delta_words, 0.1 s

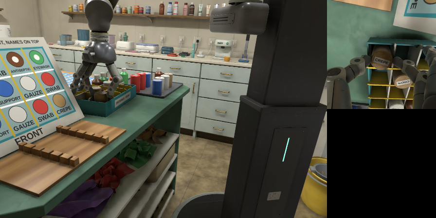R -217 223 815, -1 100 0, -97 -1 24, 47, tips 0 -36 176, 30 95 176, 0 35 178, -30 103 173. Base. Camera 1109, 2 33 95, 100 -5 0

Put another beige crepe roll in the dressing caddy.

R right 0 open 8t500495500i500512494m500505500r500509494 B500500500
